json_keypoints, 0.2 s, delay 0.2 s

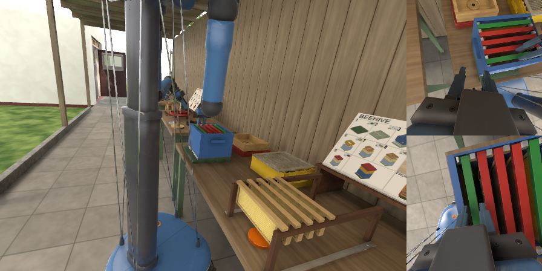R 400 103 927, 22 35 -91, 85 -53 0, 24. L 456 302 1014, 40 -50 -77, -78 -62 0, 36. Base. Camera -564 -690 1227, 75 59 -29, 64 -76 9
{"right": {"points": [374.3, 61.9, 1036.9, 381.7, 115.0, 927.4, 418.8, 92.0, 927.4]}, "left": {"points": [408.1, 362.5, 1106.7, 433.9, 284.9, 1014.5, 477.7, 319.8, 1014.4]}, "base": [0.0, 0.0, 0.000]}

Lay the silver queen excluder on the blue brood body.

{"right": {"points": [391.4, 37.0, 1087.8, 412.4, 91.1, 980.6, 443.8, 60.9, 980.3]}, "left": {"points": [441.2, 287.1, 1147.1, 486.4, 218.6, 1055.2, 519.2, 263.9, 1054.6]}, "base": [-0.1, 0.0, 0.000]}
